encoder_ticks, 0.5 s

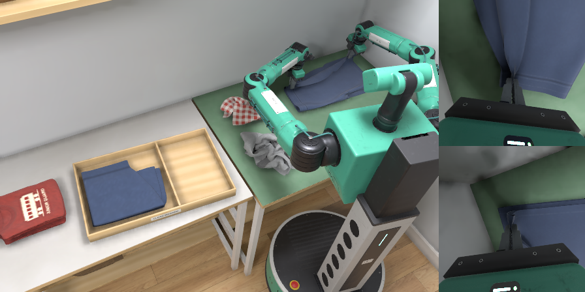R joints 92 29 -111 43 -78 64 -85, 848 -375 836, 26 -2 -97, -96 -15 -25, 3. L joints 85 11 -92 66 87 -85 -29, 698 16 825, -1 0 -100, -99 -10 1, 3. Torso joints 544. Base. Camera -687 787 2166, 62 -18 -76, -25 -97 3
3100,2378,785,2538,1155,2771,1084,3,3018,2174,997,2795,3043,1082,1713,3,544,0,0,2048

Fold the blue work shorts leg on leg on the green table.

3074,2359,789,2501,1151,2746,1070,6,3006,2168,994,2778,3035,1092,1703,2,544,0,0,2048
